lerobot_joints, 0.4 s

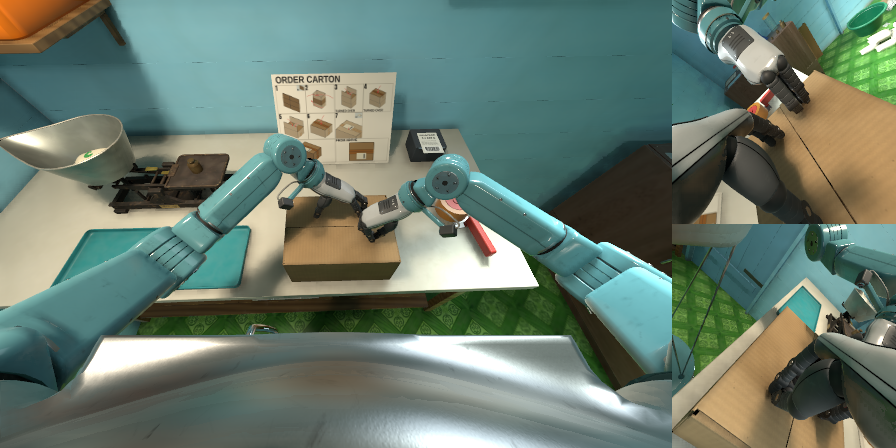R joints 41 38 -53 110 75 -71 -38, 374 -93 149, 0 0 -100, -1 100 0, 0, tips 13 41 123, 22 49 125, 4 49 125. L joints 45 13 -47 87 63 -78 -41, 441 -8 147, 1 -2 -100, -2 100 -2, 96, tips 15 12 123, 23 -106 124, 3 -107 124. Torso joints 396. Base. Head 0 58. Camera 109 0 638, 52 0 -85, 0 -100 0
{"right_j1.pos": 41.4, "right_j2.pos": 38.4, "right_j3.pos": -53.0, "right_j4.pos": 109.8, "right_j5.pos": 75.2, "right_j6.pos": -70.6, "right_j7.pos": -38.1, "right_grip.pos": 0, "right_thumb_x.pos": 12.7, "right_thumb_y.pos": 41.5, "right_thumb_z.pos": 122.5, "right_index_x.pos": 21.6, "right_index_y.pos": 49.2, "right_index_z.pos": 125.1, "right_middle_x.pos": 3.7, "right_middle_y.pos": 49.4, "right_middle_z.pos": 124.9, "left_j1.pos": 44.5, "left_j2.pos": 12.7, "left_j3.pos": -46.9, "left_j4.pos": 86.9, "left_j5.pos": 62.7, "left_j6.pos": -77.5, "left_j7.pos": -41.4, "left_grip.pos": 100, "left_thumb_x.pos": 15.0, "left_thumb_y.pos": 12.5, "left_thumb_z.pos": 122.8, "left_index_x.pos": 23.0, "left_index_y.pos": -106.2, "left_index_z.pos": 124.0, "left_middle_x.pos": 2.8, "left_middle_y.pos": -107.1, "left_middle_z.pos": 124.4, "t1.pos": 396.3, "forward.pos": 0.0, "left.pos": 0.0, "turn_left.pos": 0.0, "pan.pos": 0.0, "tilt.pos": 58.4}

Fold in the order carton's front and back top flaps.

{"right_j1.pos": 42.3, "right_j2.pos": 39.7, "right_j3.pos": -52.1, "right_j4.pos": 113.9, "right_j5.pos": 75.8, "right_j6.pos": -72.4, "right_j7.pos": -34.6, "right_grip.pos": 0, "right_thumb_x.pos": 12.6, "right_thumb_y.pos": 43.2, "right_thumb_z.pos": 121.9, "right_index_x.pos": 21.2, "right_index_y.pos": 47.1, "right_index_z.pos": 124.3, "right_middle_x.pos": 3.4, "right_middle_y.pos": 51.1, "right_middle_z.pos": 125.1, "left_j1.pos": 47.3, "left_j2.pos": 11.9, "left_j3.pos": -46.6, "left_j4.pos": 85.6, "left_j5.pos": 63.7, "left_j6.pos": -79.9, "left_j7.pos": -40.7, "left_grip.pos": 100, "left_thumb_x.pos": 15.2, "left_thumb_y.pos": 11.7, "left_thumb_z.pos": 122.9, "left_index_x.pos": 22.1, "left_index_y.pos": -106.3, "left_index_z.pos": 124.0, "left_middle_x.pos": 5.3, "left_middle_y.pos": -105.5, "left_middle_z.pos": 126.0, "t1.pos": 395.9, "forward.pos": 0.0, "left.pos": 0.0, "turn_left.pos": 0.0, "pan.pos": 0.1, "tilt.pos": 58.4}
